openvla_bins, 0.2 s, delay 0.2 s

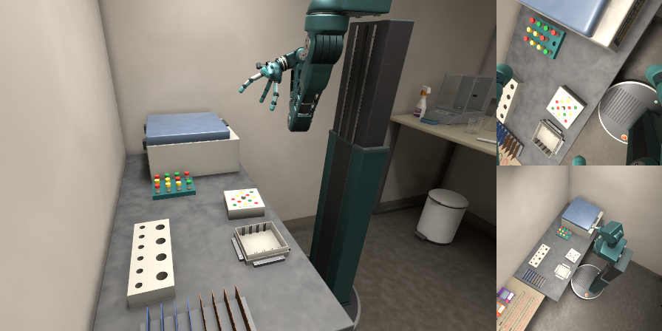R 45 -283 1146, -48 84 27, 84 35 41, 148, tips 0 -84 153, 73 42 152, -73 42 153. Base. Camera 610, 3 -91 -42

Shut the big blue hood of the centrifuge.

128 128 128 128 128 128 255 128 128 128 128 128 128 128 128 128 128 128 128
